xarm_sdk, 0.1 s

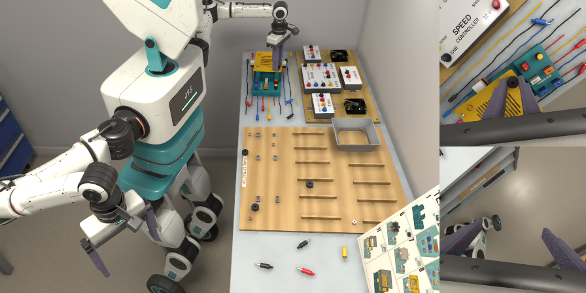R 219 -470 229, 0 0 -100, -40 -92 0, 128. L 242 637 103, 0 0 -100, -23 -97 0, 24. Base. Camera 640 -770 993, -33 64 -69, 91 41 -6
right.set_servo_cartesian([219.4, -469.8, 229.0, -179.9, 0.1, -23.5])
right.set_gripper_position(850)
left.set_servo_cartesian([242.4, 637.1, 103.0, 179.8, 0.0, -13.2])
left.set_gripper_position(162)
base.move(0.0, 0.0, 0.0)

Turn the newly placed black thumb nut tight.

right.set_servo_cartesian([219.3, -469.9, 229.0, -179.9, 0.1, -23.5])
left.set_servo_cartesian([242.5, 636.9, 103.1, 179.8, 0.0, -40.7])
left.set_gripper_position(110)
